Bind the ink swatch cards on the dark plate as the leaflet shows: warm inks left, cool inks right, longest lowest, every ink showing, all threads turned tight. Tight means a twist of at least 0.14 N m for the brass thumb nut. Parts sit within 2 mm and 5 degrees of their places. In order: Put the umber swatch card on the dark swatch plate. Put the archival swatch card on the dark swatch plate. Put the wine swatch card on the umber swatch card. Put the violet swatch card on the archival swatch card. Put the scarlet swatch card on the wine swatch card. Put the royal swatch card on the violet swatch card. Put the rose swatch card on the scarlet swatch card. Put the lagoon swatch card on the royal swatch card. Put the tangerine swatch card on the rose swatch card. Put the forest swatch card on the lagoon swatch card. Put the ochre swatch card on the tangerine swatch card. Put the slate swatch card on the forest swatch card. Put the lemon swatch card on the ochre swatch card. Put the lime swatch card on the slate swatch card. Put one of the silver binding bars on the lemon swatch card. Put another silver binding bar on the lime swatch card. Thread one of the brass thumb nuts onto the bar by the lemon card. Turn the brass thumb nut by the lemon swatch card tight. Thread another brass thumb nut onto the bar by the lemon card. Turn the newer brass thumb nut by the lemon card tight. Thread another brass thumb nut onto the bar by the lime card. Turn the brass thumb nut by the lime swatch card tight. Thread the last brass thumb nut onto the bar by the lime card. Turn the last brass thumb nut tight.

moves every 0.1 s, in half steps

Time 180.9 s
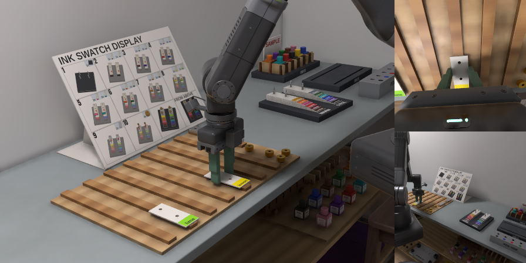C522 R511645520500600500563500578039e544501505

R502478500
R503458505
R506442511
R512438531500502500500
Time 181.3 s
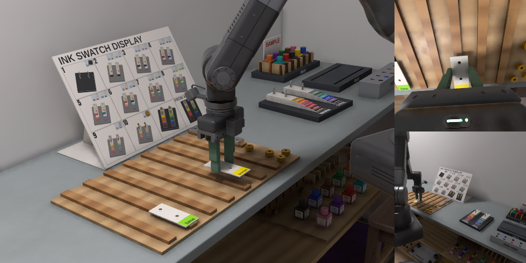C522 R511638520500600500563500578039e550495506

R520444553
R530464577500502500500
R537484593
R540496599500502500500
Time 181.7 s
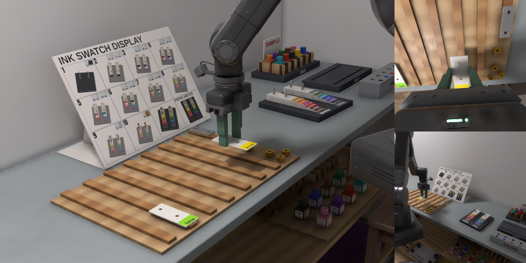C522 R517628536500600499564501577039e558489516

R540498601
R539498603502502500500
R539500603
R539500603502502498500
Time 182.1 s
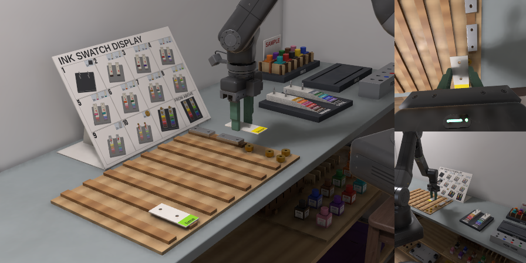C522 R525628558499600499565501576039e561489530

R541500604
R542498602502502500500
R540498601502504500500
R540498601
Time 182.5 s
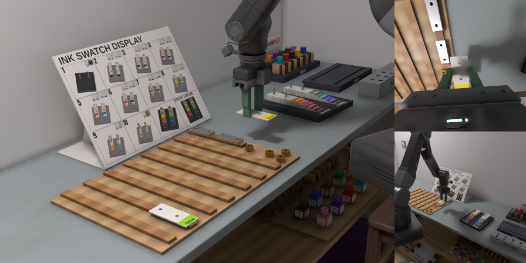C522 R534628580500600500566500575039e565490543

R541500604
R541500604500502500500
R540498601
R540498599502502500500
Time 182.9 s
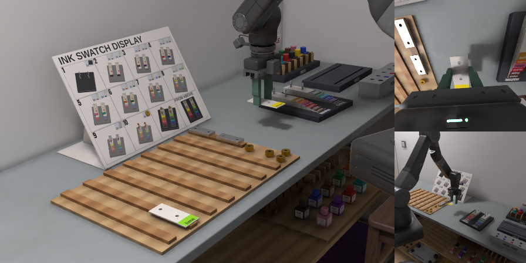C522 R543628603500600499567501574039e570494557

R540498601502502500500
R542500602
R540500601500502498500
R540498601502504498500
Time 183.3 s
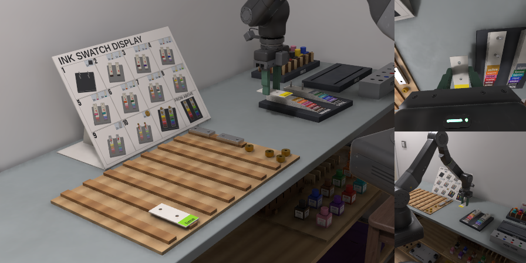C522 R550628622500600499568501573039e574499569

R538498599
R536502588502502500500
R530508575
R521516551
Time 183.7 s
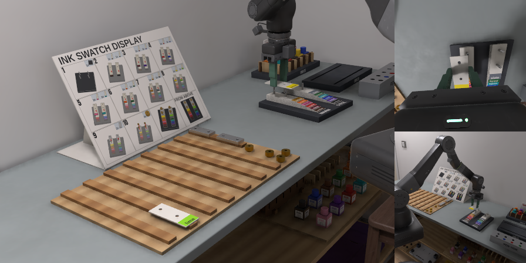C522 R559629644500600500569500572039e579506580

R513520529
R506516511
R502508502
hold
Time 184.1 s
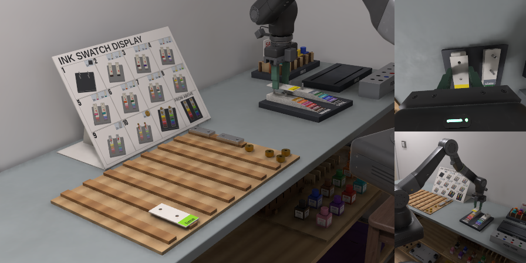C522 R561633648500600500569500572039e579510584

hold
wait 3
R501498496
hold
hold
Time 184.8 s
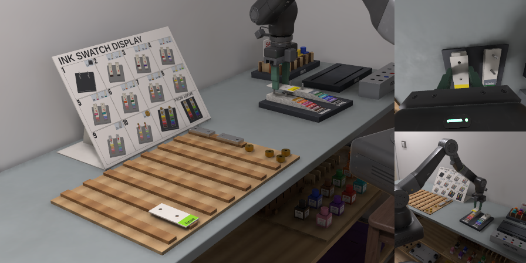C522 R560633648500600500569500572039e579510583

hold
R500502500
R500504500
R500510498
R500514498
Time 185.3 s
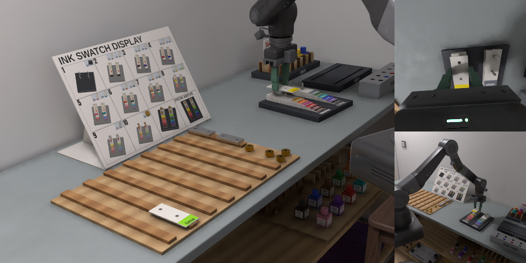C522 R560634648500600500569500572039e578511584

R502516498
R502512498
R500508498
hold
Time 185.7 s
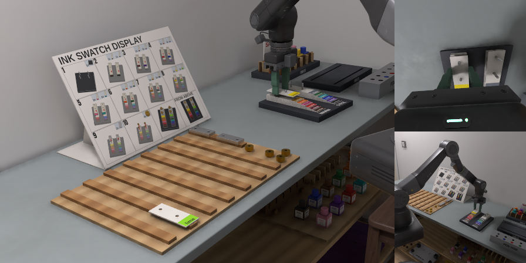C522 R561637648500600500569500572039e578512585

R496502499
R494502499
R496504497
R498504498
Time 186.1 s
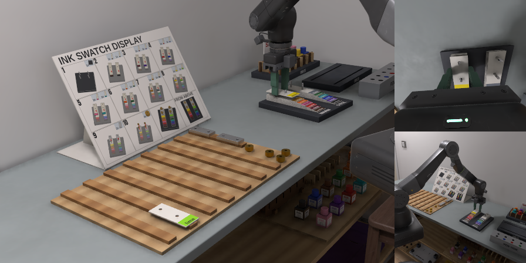C522 R560638648500600500570499572039e577513585

hold
hold
hold
R500502498
hold
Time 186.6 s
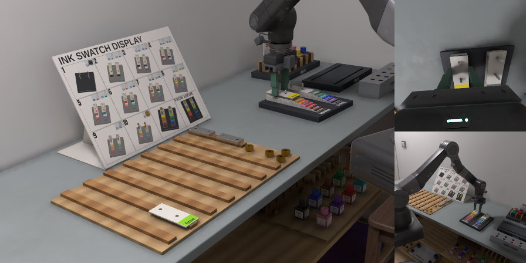C522 R560638648500600500570500572039e577513585

R502504498
R500504498
R500504498
R500500498500500500510
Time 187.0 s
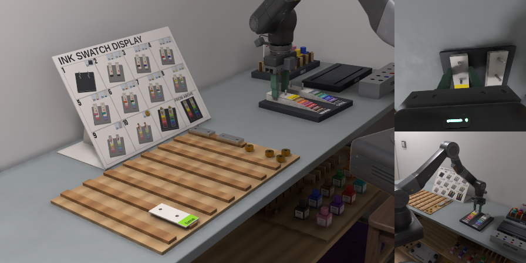C522 R560639648500600500570500572039e577514586

R500500498500500500508
hold
hold
hold
